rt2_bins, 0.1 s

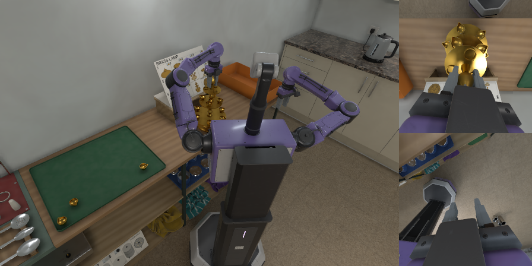R 457 -308 1029, 0 0 -100, 42 -91 0, 42. L 561 109 1112, 1 0 -100, -48 88 0, 33. Base. Camera -675 296 1832, 74 -8 -67, -7 -100 4

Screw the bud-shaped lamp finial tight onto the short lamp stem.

0 128 128 128 128 128 128 141 128 128 128 128 128 87 184 128 128 128
